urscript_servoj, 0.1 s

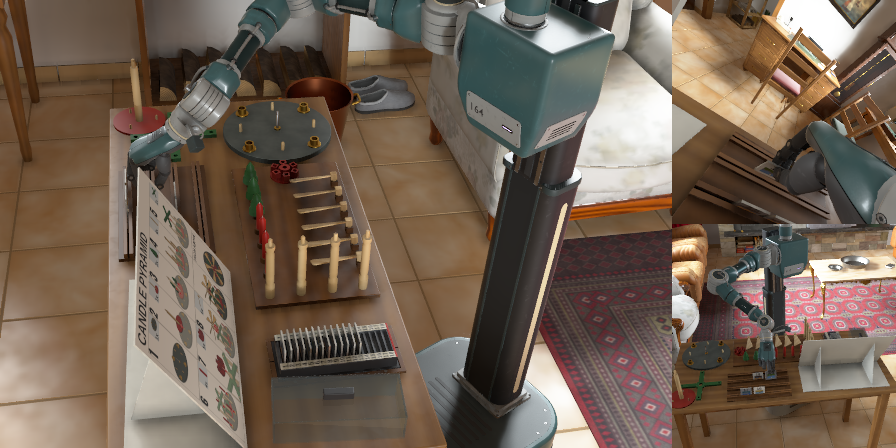R joints 82 71 -106 95 40 -49 79, 574 -421 106, 6 -4 -100, 88 -48 7, 0, tips 15 38 124, 24 50 126, 6 53 125, -10 40 63, -21 40 56. Torso joints 707. Base. Camera 1134 878 1155, -48 -61 -63, -81 59 5
servoj([1.4361, 1.2374, -1.8566, 1.6526, 0.7042, -0.8588, 1.3712])
rq_move(255)
set_thumb([0.015, 0.038, 0.124])
set_index([0.024, 0.050, 0.126])
set_middle([0.006, 0.053, 0.125])
set_ring([-0.010, 0.040, 0.063])
set_little([-0.021, 0.040, 0.056])
set_torso([0.707])
set_base([0.000, 0.000, 0.0000])

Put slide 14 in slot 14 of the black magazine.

servoj([1.5665, 1.2763, -1.8554, 1.7518, 0.7928, -0.9777, 1.2997])
set_thumb([0.016, 0.047, 0.121])
set_index([0.022, 0.046, 0.124])
set_middle([0.005, 0.049, 0.123])
set_ring([-0.010, 0.040, 0.061])
set_little([-0.020, 0.040, 0.055])
